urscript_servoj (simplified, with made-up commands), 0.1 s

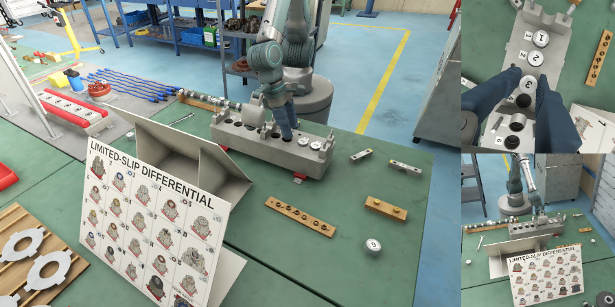R joints -10 18 116 29 46 80, 485 167 121, 0 35 -94, 100 1 0, 31. Torso joints 83. Base. Camera 1149 429 633, -61 -46 -64, -55 83 -7
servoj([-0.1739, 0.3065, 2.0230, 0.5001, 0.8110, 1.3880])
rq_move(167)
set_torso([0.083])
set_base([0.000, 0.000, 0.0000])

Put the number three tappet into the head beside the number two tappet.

servoj([-0.1709, 0.3196, 2.0272, 0.5078, 0.7976, 1.3743])
rq_move(189)
